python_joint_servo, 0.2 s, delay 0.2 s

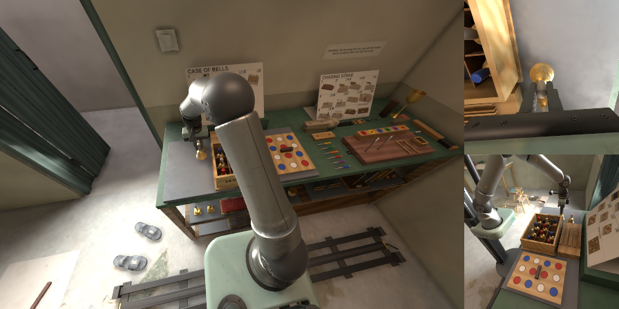R joints -23 35 -2 94 1 51 21, 553 203 119, 0 0 -100, 0 100 0, 16. Torso joints 516. Camera 8 136 702, 62 -12 -78, -18 -98 0
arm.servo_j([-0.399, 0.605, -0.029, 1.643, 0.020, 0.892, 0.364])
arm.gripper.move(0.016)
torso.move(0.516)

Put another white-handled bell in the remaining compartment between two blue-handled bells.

arm.servo_j([-0.363, 0.469, -0.035, 1.603, 0.017, 1.067, 0.325])
arm.gripper.move(0.000)
